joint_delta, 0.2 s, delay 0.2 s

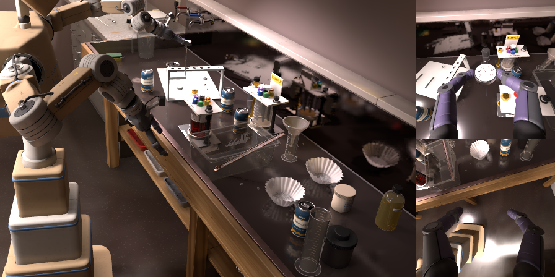R joints 101 80 -70 118 -84 3 -139, 415 -420 368, 54 17 -82, 3 -98 -18, 84, tips 0 -51 146, 0 50 146. L joints 97 47 -85 95 -63 -48 -132, 624 374 398, 85 24 -47, 27 -96 1, 35, tips 0 26 145, 0 -25 146. Torso joints 629. Base. Camera 257 -1569 1059, 22 84 -50, 97 -21 7

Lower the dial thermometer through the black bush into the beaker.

R499504500498502501495501t500500500i500500500 L501484501495487494514485t500483495i500525491 B500500500
